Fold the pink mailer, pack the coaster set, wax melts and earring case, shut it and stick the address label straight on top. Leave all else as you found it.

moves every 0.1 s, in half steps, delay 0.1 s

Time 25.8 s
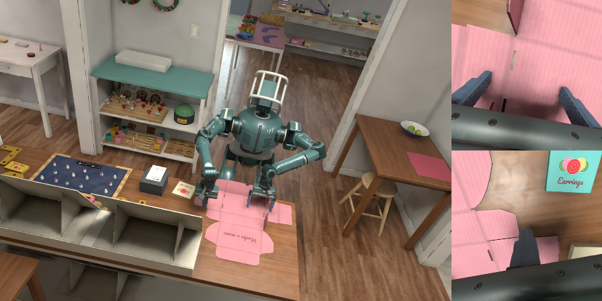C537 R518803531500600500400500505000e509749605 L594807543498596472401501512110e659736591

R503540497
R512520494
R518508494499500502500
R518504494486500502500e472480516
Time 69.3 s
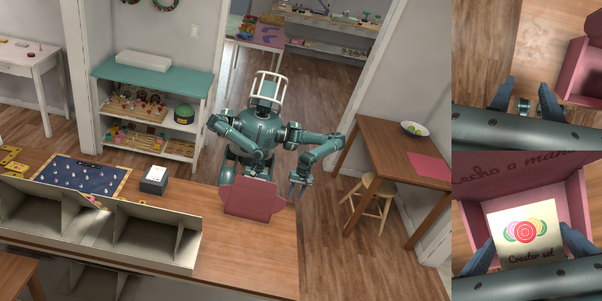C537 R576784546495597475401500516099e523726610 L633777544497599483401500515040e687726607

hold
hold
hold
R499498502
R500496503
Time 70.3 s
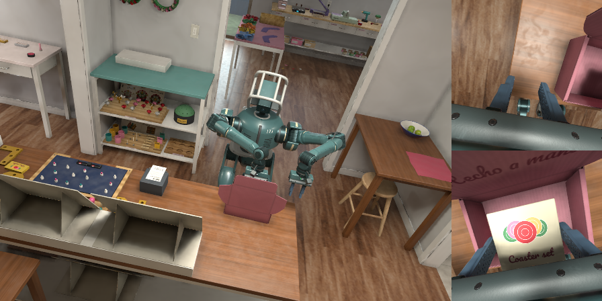C537 R576784547496597474401500516099e522725610 L633777544497599483401500515040e687726607

R497594472 L460506524494462498500
R498590483 L463504527496462499535e470472502
R499572492 L463504527497462497500
R498548496500500500511 L464504525497464497500
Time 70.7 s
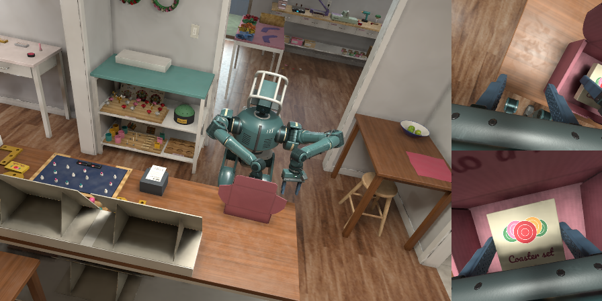C537 R575801541496597475401500514099e523735605 L626778549504598480401502489068e682722607

R500522497 L477504515498478499500
R500508500
hold
R500492503 L500500500
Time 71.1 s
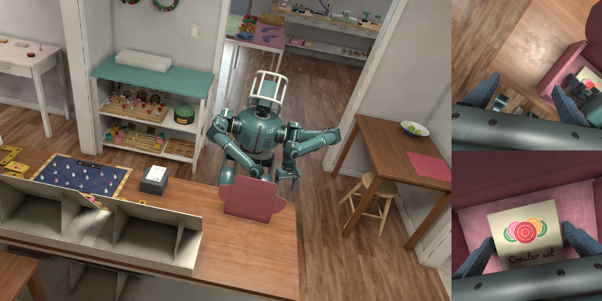C537 R575808541496597475401500514110e523738604 L621778552509597479404503472085e677719606

R501452506
R498410512e497452520
R481400518499506502500
R458418523499514502497
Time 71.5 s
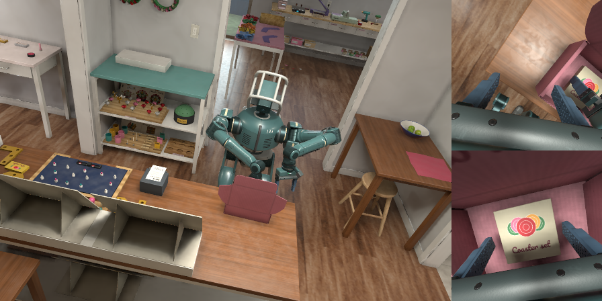C537 R575798542496597474401500515110e523733606 L621778552509597479404503472085e678719606

R426452525499522502500
R401480528499530502500
R388494531500534503500
R385494531500536503497e431482545
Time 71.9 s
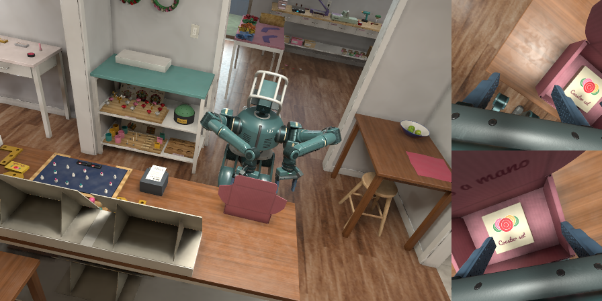C537 R561786548491596474404499530107e512725613 L621778552509597479404503473085e678719606

R385494531499536504500e433484549
R387494532497534503500e436490548
R387496532499534502500e437496550
R388494531500534503496e443500549
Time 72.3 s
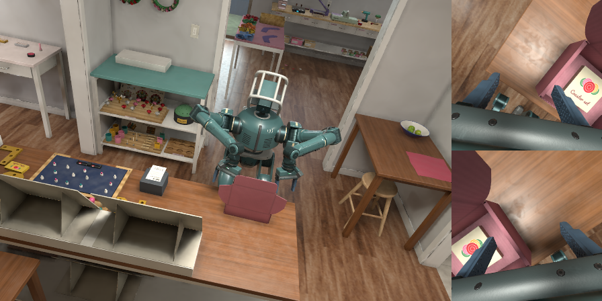C537 R536785555483596476415498553104e497722623 L621778552509597479404503473085e678719606

R385494531500536503500e447504550
R387494532499536504500e446514549
R387494532499534504500e441530545
R387494532499534502496e442536543
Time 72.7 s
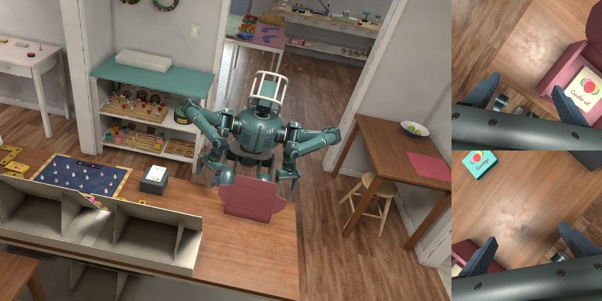C537 R512784562476595481432498573100e484723634 L621778552509597479404503473085e678719606

R387494532499534502500
R387494532499536504500
R388494534499536504500
R388494534499534504496
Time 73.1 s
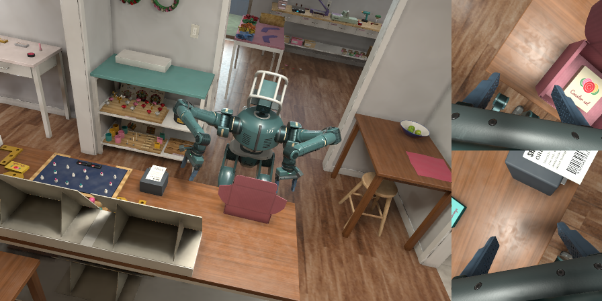C537 R488783569471595487453498588096e473730644 L621778552509597479404503473085e678719606

R388494534499534502500
R390494532499534502500
R388494534499534504500e477534525
R388494534499534504497
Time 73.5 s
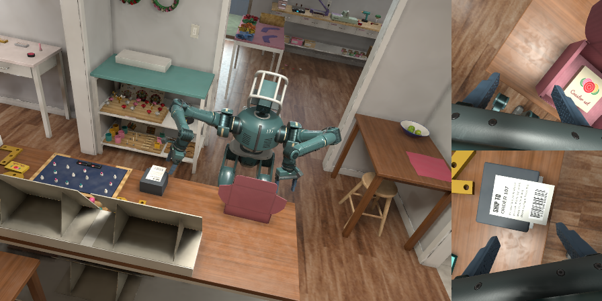C537 R464782576467594494477498597092e467735652 L621778552509597479404503473085e678719606

R388496534499536502500
R388494534499536502500
R391496533499534504500
R391496533499534504496
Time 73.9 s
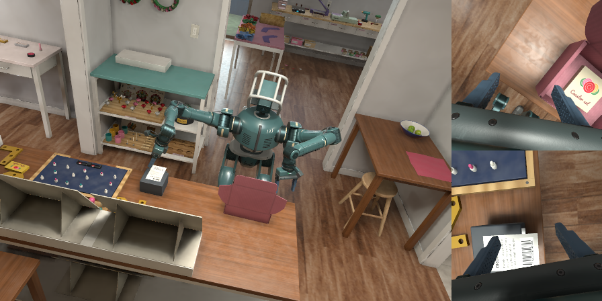C537 R440781583465594502503499600089e464740656 L621778552509597479404503473085e678719606

R390496532497534503500
R399494530497532503500
R438496517499520502500
R478498505
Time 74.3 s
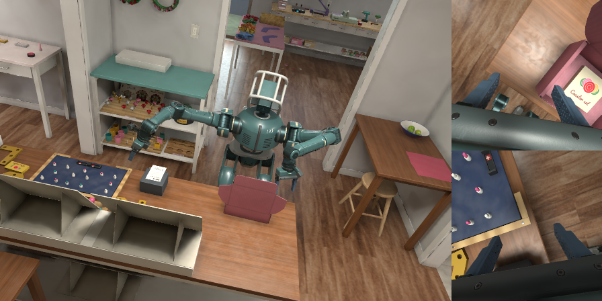C537 R417780591465593510528500596085e465741653 L621778552509597479404503473085e678719606

hold
hold
hold
hold
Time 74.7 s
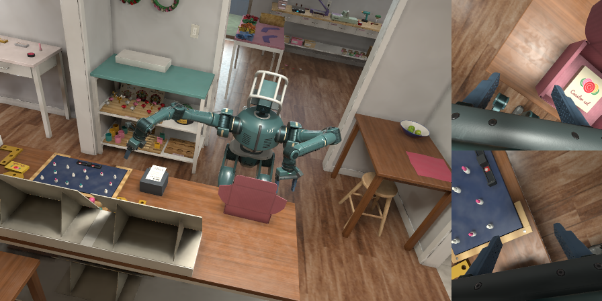C537 R414779592465593511531500595085e465741652 L621778552509597479404503473085e678719606

R501500498
R501500496
hold
hold
hold
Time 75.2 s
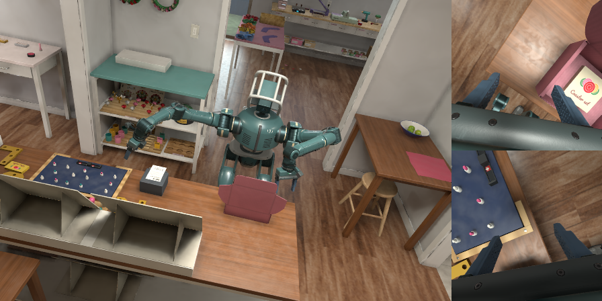C537 R414779591465593511531500595085e465741652 L621778552509597479404503473085e678719606

hold
B500499500
B500497500
B500494501
B501491501
B502489501
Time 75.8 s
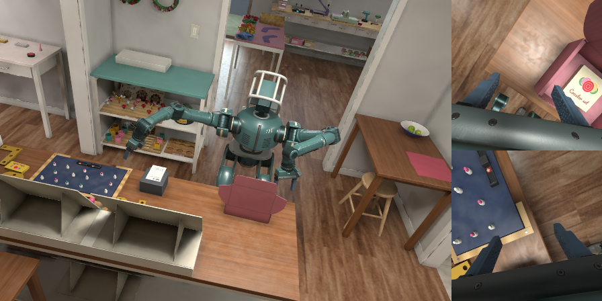C537 R413779591464593511530500595085e464741652 L620778552509597479404503472085e676719606

B502487501
B502484501
B502482501
B503480502
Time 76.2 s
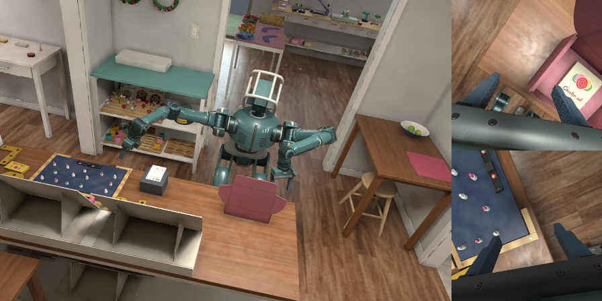C537 R407779590464593511530500595085e458741651 L614778552509597479404503472085e671719607

B503478502
B504476502
B504474502
B504472503
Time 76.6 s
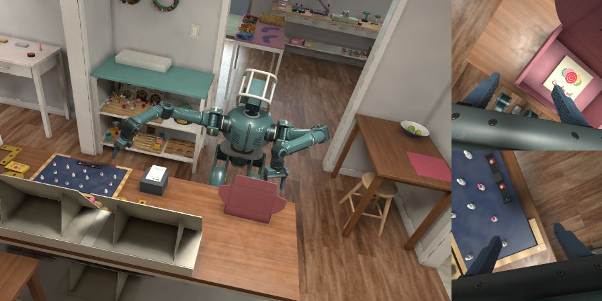C537 R398779589464593511530500596085e449741650 L605778552509597479404503472085e662719607

B504470503
B504468502
B505467502
B505466503
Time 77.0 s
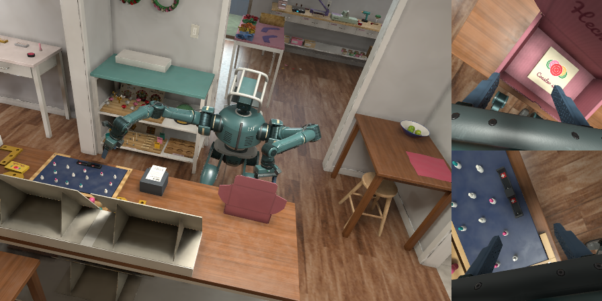C537 R385779587464593510529500596085e437741649 L593778552509597479404503471085e650719607

B505465503
B505463503
B506462503
B506461504
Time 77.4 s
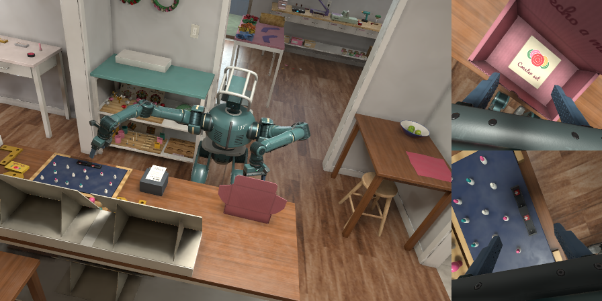C537 R370779585464593510528500596085e422741647 L578778552509597479405503470085e635719607

B506461504
B505460503
B505460503
B506459504
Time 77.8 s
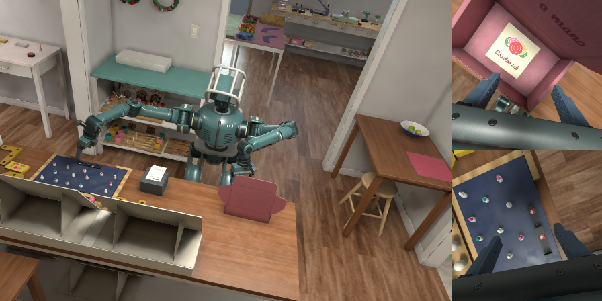C537 R354779582464593510527500596085e405741645 L562778551509597480405503469085e619719607

B506459504
B506459503
B506459503
B506460503
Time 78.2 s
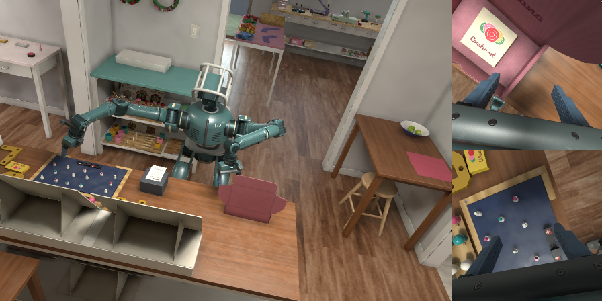C537 R337779579464593509526500597085e388741642 L546778550510597480405503468085e602719607

B506460504
B505461504
B505461503
B505463503
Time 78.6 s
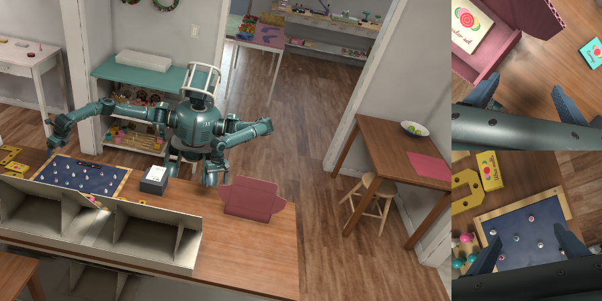C537 R321779576464593509525500597085e371741640 L530778549510597480406503467085e585719607

B506463503
B505465503
B505466503
B505468503
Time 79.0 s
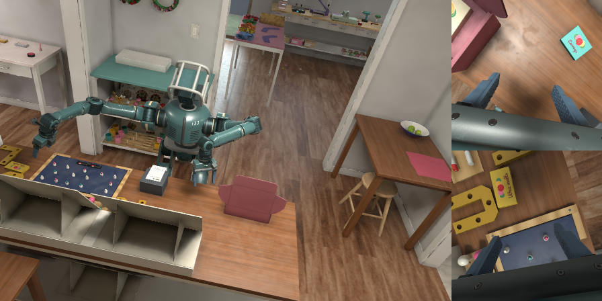C537 R306780573464593509524500597085e355741637 L515778548510597480406503466085e570719606

B505469503
B504470502
B503472502
B503475502
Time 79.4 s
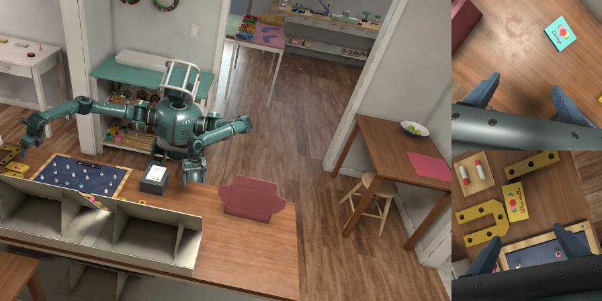C537 R294779571464593508523500597085e342741635 L503778547510597480406503465085e557719605

R502500501 B504477502
B504478502
B503480502
B502483501
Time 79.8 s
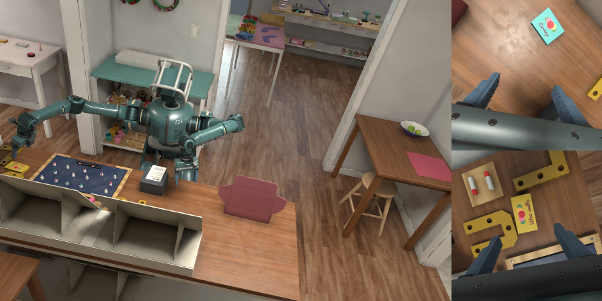C537 R285780568464593508523500597085e331741633 L494778546510597480406503465085e547719605

B502485501
B502488501
B501490501
B501492501
